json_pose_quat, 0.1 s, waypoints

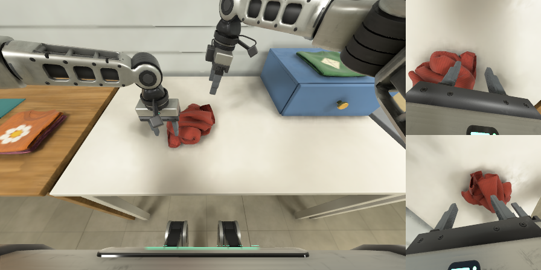R 560 -35 949, 0 21 -98, -100 0 0, 77. L 412 124 860, 0 0 -100, 0 100 0, 56. Base. Head 0 52. Camera 115 0 1215, 62 0 -78, 0 -100 0
{"right": {"position": [0.560, -0.035, 0.949], "rotation": [0.073, -0.703, 0.704, 0.074], "gripper": 0.077}, "left": {"position": [0.412, 0.124, 0.860], "rotation": [0.000, -0.001, 1.000, -0.001], "gripper": 0.056}, "base": [0.000, 0.000, 0.000], "head": [0.001, 0.900]}

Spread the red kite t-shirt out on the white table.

{"right": {"position": [0.560, -0.030, 0.934], "rotation": [0.075, -0.705, 0.701, 0.072], "gripper": 0.061}, "left": {"position": [0.412, 0.124, 0.845], "rotation": [0.000, 0.000, 1.000, 0.000]}, "head": [-0.002, 0.897]}
